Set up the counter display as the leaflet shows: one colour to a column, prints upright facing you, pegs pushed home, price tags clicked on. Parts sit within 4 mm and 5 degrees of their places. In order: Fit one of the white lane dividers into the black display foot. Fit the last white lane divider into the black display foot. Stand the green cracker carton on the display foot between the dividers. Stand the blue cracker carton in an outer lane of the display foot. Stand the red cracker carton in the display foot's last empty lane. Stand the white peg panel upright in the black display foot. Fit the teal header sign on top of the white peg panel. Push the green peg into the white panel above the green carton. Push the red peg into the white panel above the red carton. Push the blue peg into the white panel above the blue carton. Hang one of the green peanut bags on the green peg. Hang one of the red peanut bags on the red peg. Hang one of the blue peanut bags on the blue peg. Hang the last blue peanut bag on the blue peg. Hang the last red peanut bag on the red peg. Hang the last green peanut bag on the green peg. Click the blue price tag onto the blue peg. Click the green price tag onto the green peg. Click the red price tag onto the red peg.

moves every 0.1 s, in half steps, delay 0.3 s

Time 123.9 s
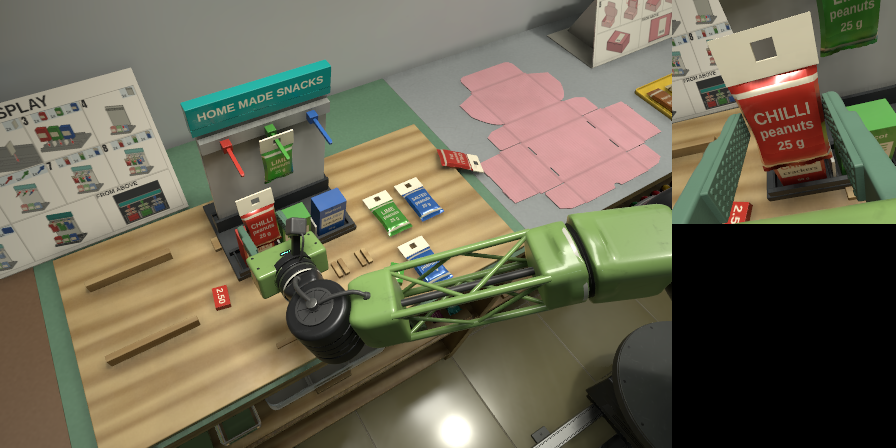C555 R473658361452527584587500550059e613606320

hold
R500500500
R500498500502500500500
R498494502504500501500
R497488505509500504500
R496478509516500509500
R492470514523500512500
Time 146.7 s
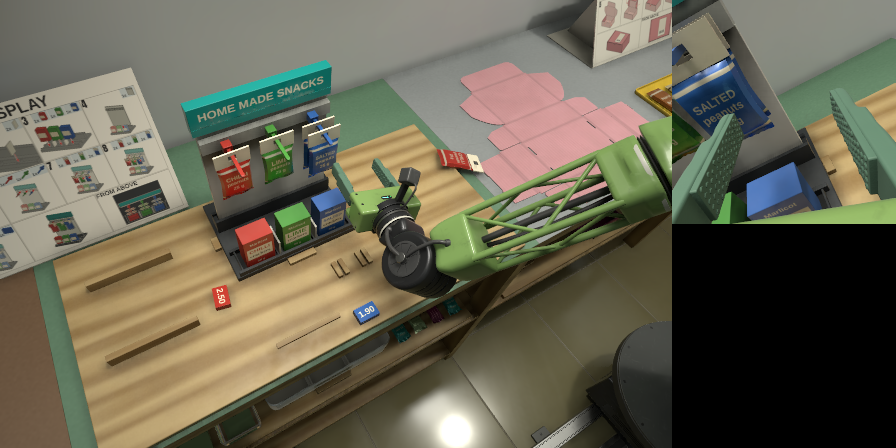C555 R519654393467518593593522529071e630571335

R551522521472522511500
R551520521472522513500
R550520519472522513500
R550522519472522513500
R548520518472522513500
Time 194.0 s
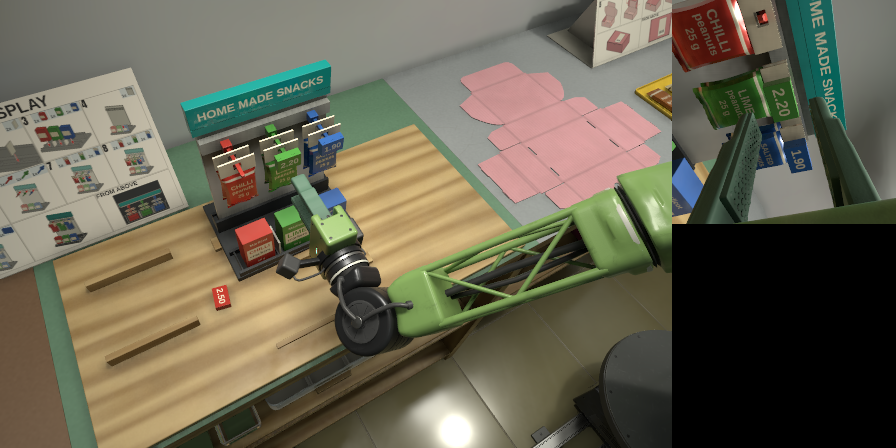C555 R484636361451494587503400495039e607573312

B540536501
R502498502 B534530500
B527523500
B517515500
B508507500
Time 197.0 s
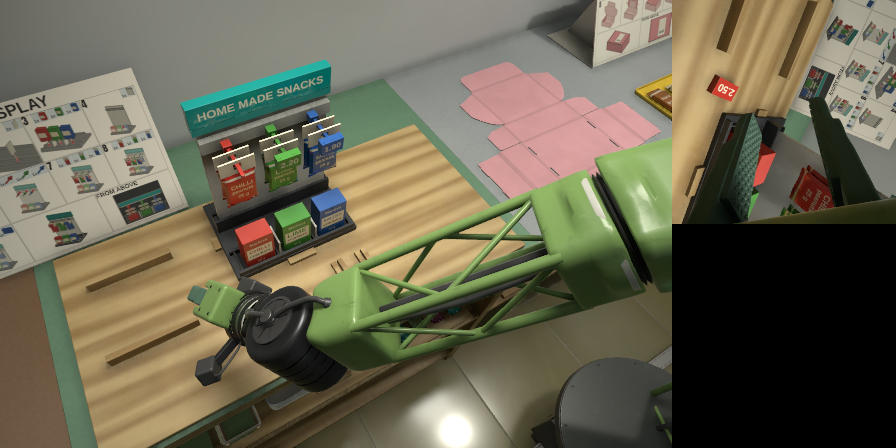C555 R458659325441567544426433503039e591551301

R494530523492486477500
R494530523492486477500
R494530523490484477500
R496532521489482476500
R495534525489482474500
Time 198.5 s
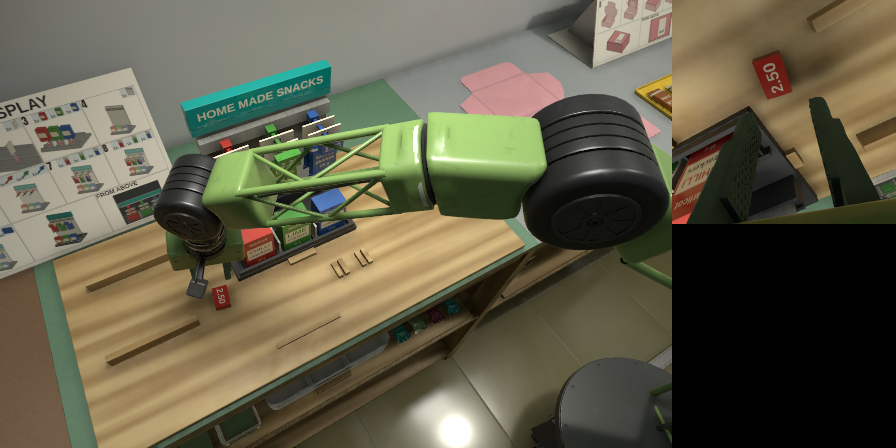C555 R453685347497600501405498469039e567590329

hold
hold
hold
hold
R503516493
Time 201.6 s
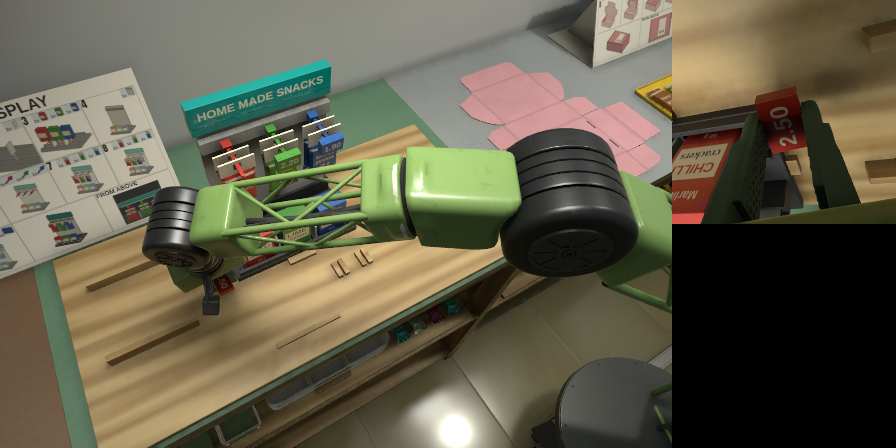C555 R458687347506597525417518447027e565592322

R509472515525474491500
R508470513527474491500
R508470513527476491500
R509470515527476491500
R508468513525476491500
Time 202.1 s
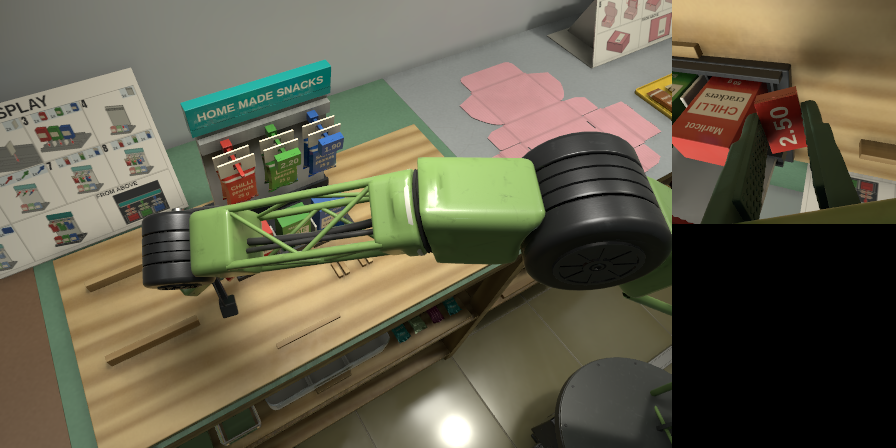C555 R461679351505588546432537437027e567586315

R506470511524476489500
R506470513526476489500
R506468513527476491500
R504468511525476491500
R504468511525474491500
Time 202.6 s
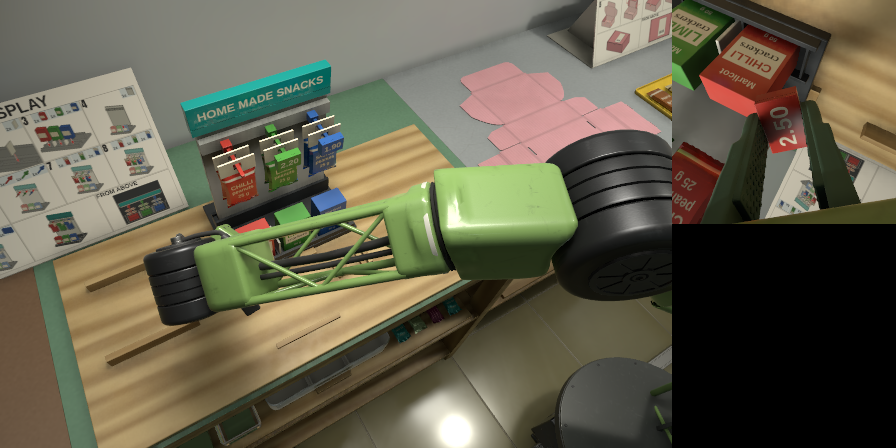C555 R463671355500574567452558435027e570580310

R506468511525474491500
R508468513525476491500
R508474513525476491500
R511474514525476491500
R513472514525476491500
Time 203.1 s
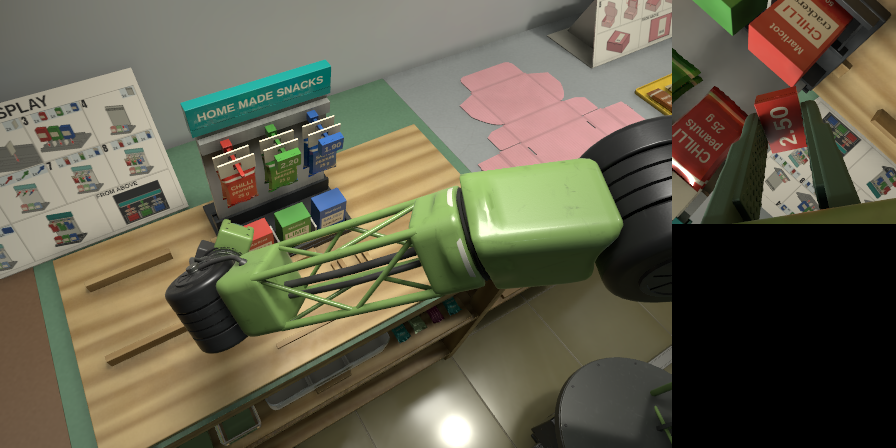C555 R464662358487557581472576442027e575572307

R511474514525476491500
R511474514525476491500
R513474514524476489500
R512476512524476489500
R510474510525476491500
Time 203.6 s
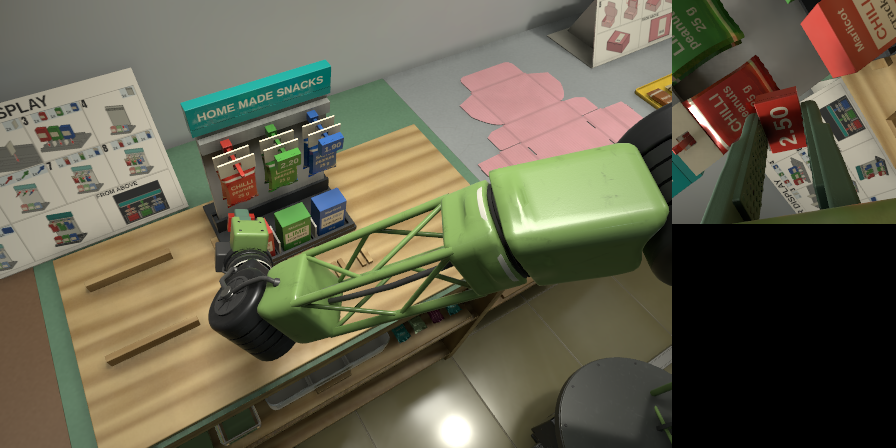C555 R467655362471539588491590457027e580564306

R510476510525476491500
R510480508523478492500
R507484505515484495500
R505490503509490496500
hold
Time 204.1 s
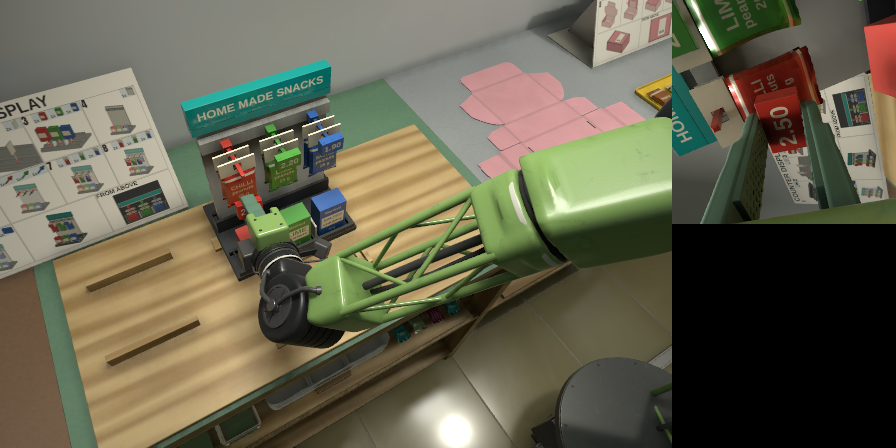C555 R470649365454522586507598479027e585557309

hold
R500500500
hold
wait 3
R500500502
hold
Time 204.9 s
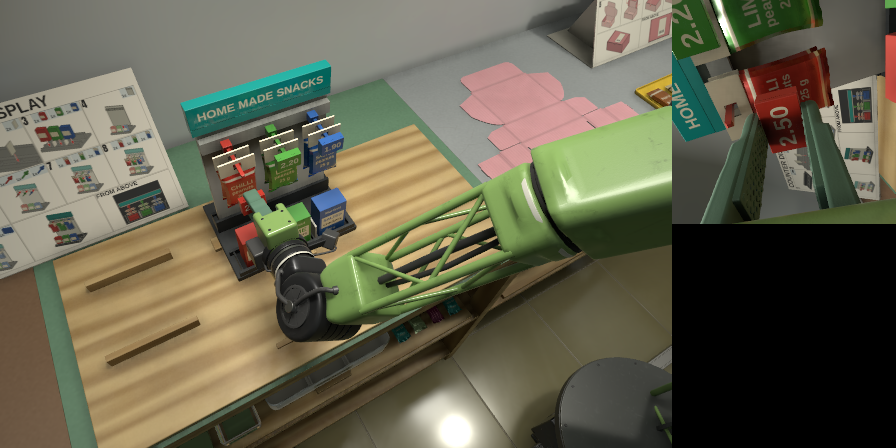C555 R471647365451519585510598484027e586556310

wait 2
R500494500504500501500
R498488502507500505500
R496478503512498508500
R497468505518498511500
R497464505521500512500
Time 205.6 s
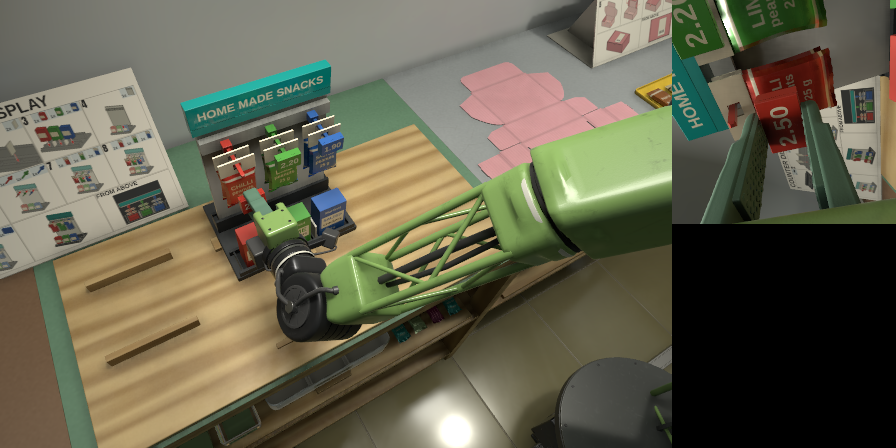C555 R471646366450516585508599486027e586556310

R495468505521500512500
R497474505516500509500
R499484504511500506500
R499492504
R497498505
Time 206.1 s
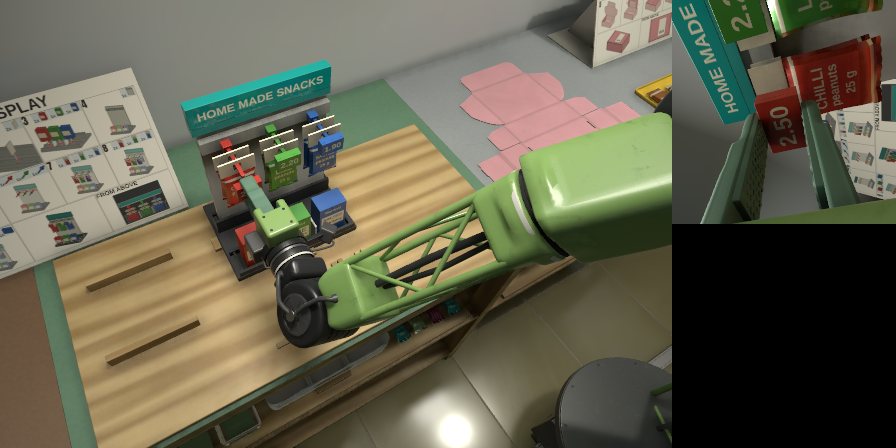C555 R470638367449497586498600502027e584558310

R494498509
R490498514
R491500518
R491498516
R492498514
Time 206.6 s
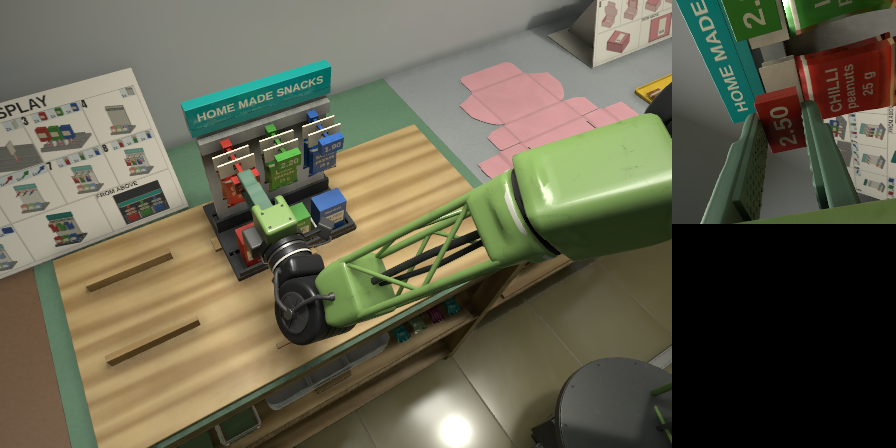C555 R468636369449494586497600505027e583559312

R494496511
hold
hold
R498500502
hold
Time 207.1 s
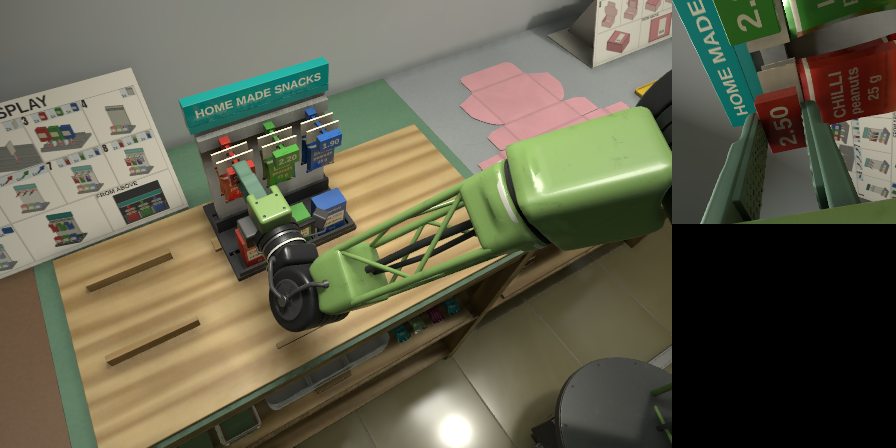C555 R467636372449495586497600505027e583560313

hold
hold
hold
hold
R500500498
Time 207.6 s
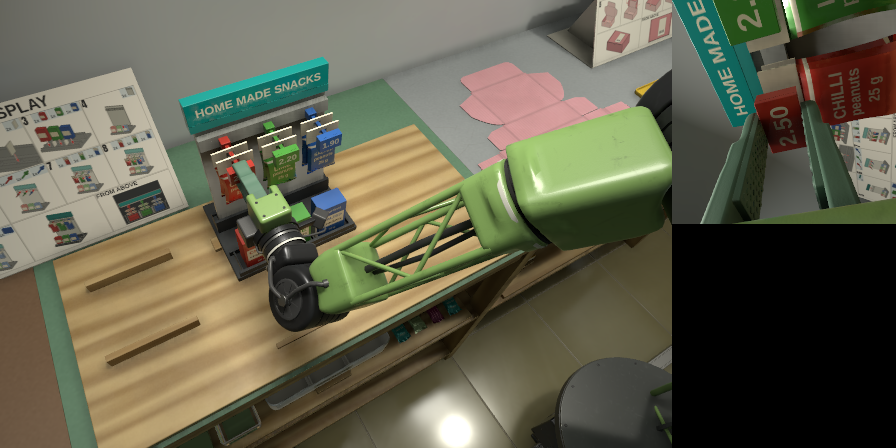C555 R467636372449494586497600505027e583560313

R503502495
R505502493
R505502493
hold
R500500498500500500512
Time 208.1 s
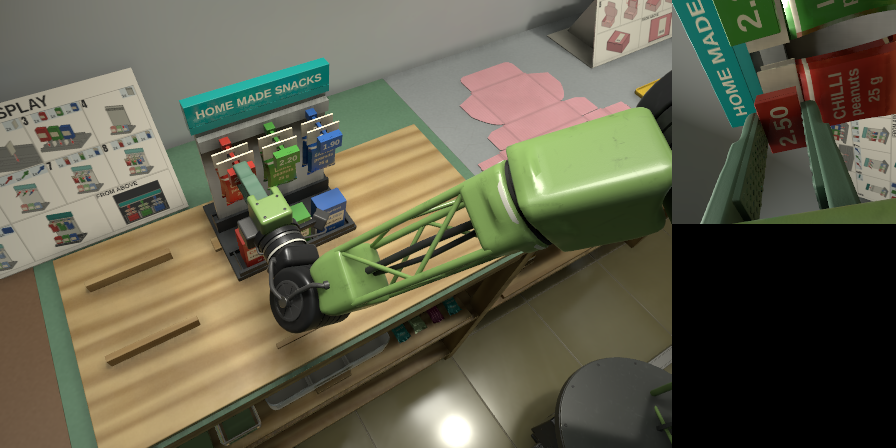C555 R467636371449494586497600505027e583560313

hold
hold
hold
R504500497
R514502479
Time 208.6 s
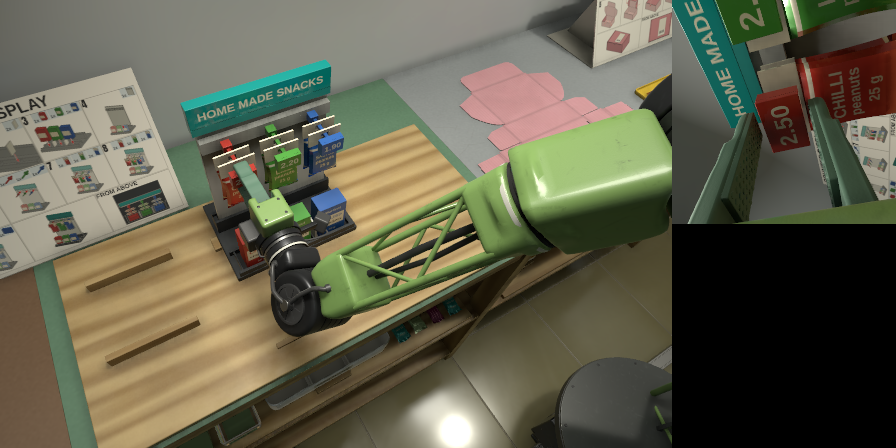C555 R468636371449495586497600505039e583560313

R527502458
R537500434
R546500420
R551500411
R551502411500502500540
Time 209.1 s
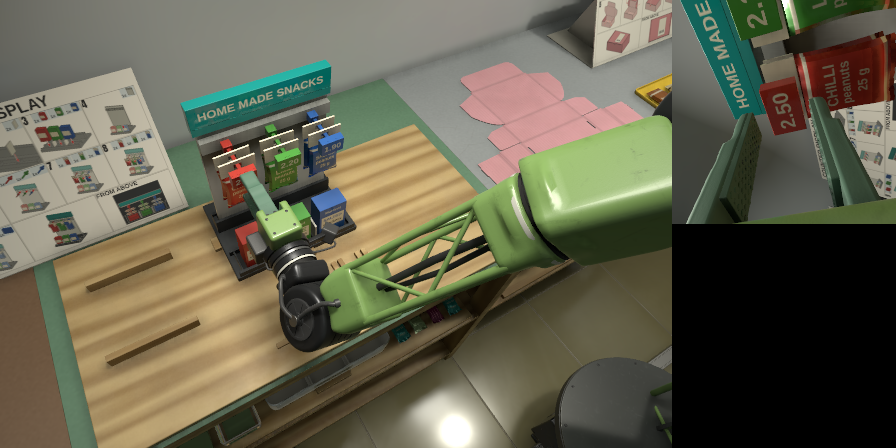C555 R473637362449494586497600505039e585557307

R549500414500502500540
R544500419500500500540
R534500441500500500540
R522500463500502500536
R509500484
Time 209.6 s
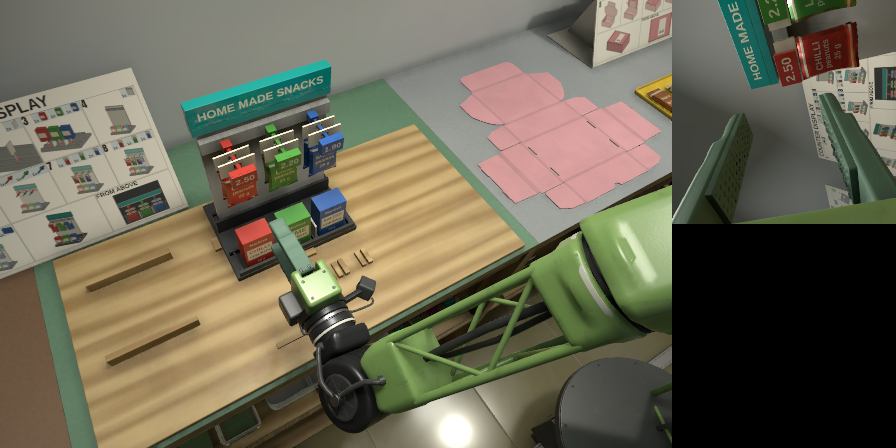C555 R487637337448494585497600505075e591550292

hold
hold
hold
hold
hold
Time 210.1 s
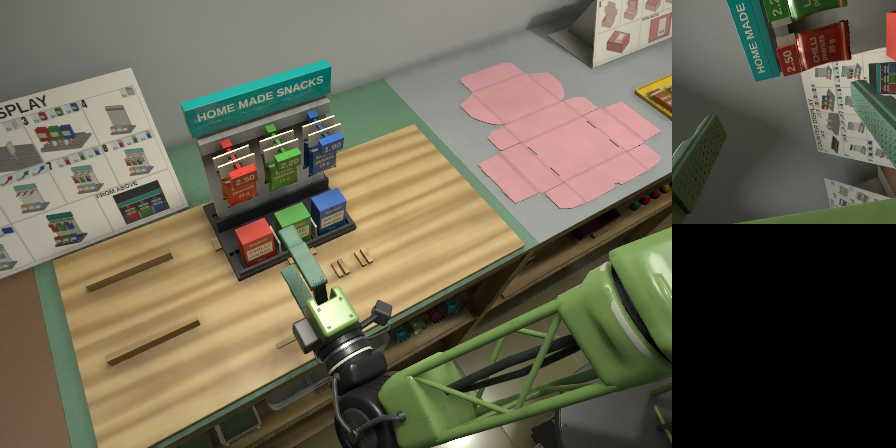C555 R489637333449494586497600505104e592550289

hold
hold
hold
hold
hold
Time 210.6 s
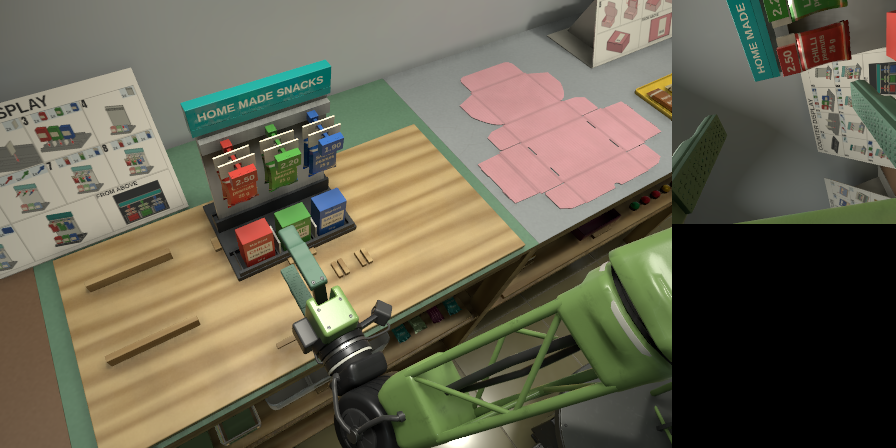C555 R489637333449494586497600505104e592550289

done
